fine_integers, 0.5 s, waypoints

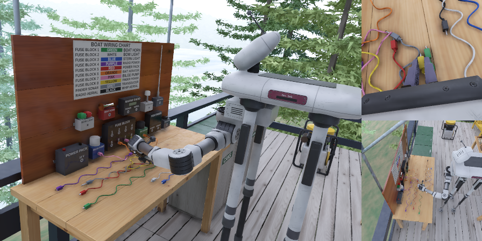R 629 58 33, 0 -70 -71, -100 -1 0, 13. Base. Camera -141 1242 732, 44 -85 -30, -87 -49 11
62944,5843,3312,17733,-17615,7212,1279,0,0,0

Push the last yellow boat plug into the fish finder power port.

66761,-2183,8193,21461,-14254,8652,0,18,-4,-1
